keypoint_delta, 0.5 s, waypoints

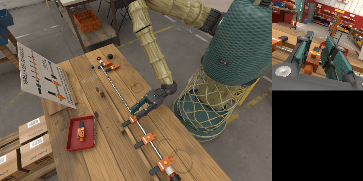R -23 608 334, -76 -1 -65, -65 0 76, 29. Base. Camera 734, -4 79 61, 100 4 0

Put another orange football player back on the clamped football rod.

R495457541515551488489553522 B500500500
